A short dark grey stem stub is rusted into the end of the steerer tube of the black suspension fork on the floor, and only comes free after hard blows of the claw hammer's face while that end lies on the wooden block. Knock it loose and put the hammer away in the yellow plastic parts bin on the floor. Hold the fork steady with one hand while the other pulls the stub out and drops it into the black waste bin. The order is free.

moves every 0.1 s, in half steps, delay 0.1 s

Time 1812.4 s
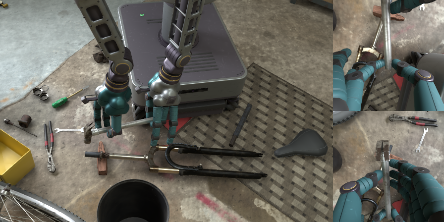C550 R463794474483598495463499593018t500468732i537512736m500514735r463514735e447601485 L506801493476597491463500593015t500522731i537376732m500479734r463376732e539606509

Rt500498500i500503500m500503500r500502500
Rt500492500i500514500m500514500r500514500
Ri500516499m500516500r500515500
Rt500495500i500515499
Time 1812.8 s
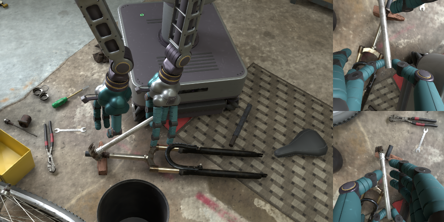C550 R463793474483598494463499593024t500465732i537516735m500518735r463518735e447601485 L506801493476597491463500593014t500522731i537376732m500479734r463376732e539606509

Rt500501500
Rt500503500
Rt500504500
Rt500504500
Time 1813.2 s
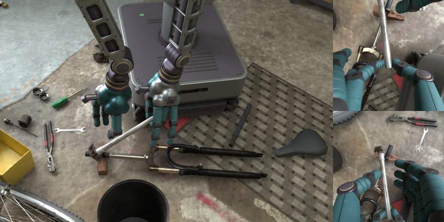C550 R463794474483598494463499593041t500462732i537531734m500531734r463530734e447601485 L506801493476597491463500593014t500522731i537376732m500480734r463376732e539606509

Rt500504500
hold
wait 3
R502498501
hold
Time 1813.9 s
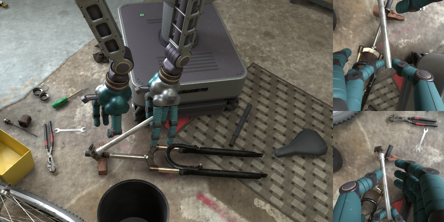C550 R463794474483598494463499593036t500467732i537531734m500531734r463531734e447601485 L506801493476597491463500593014t500522731i537376732m500480734r463376732e539606509

hold
R499496502
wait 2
R498504499502498494500t500498500i500502500m500502500r500502500
R497510497507496488500
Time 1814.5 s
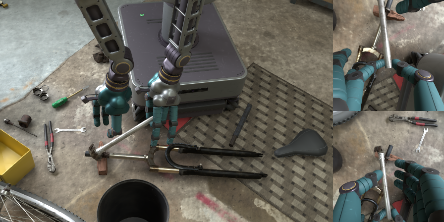C550 R463794474483598494463499593036t500467732i537531734m500531734r463531734e447601485 L506801493476597491463500593014t500522731i537376732m500480734r463376732e539606509

R493514495509496482500 L501496503
R497516501511494479500e557496478
R495518502510494480500e614502465
R497516501509496484500e660516464
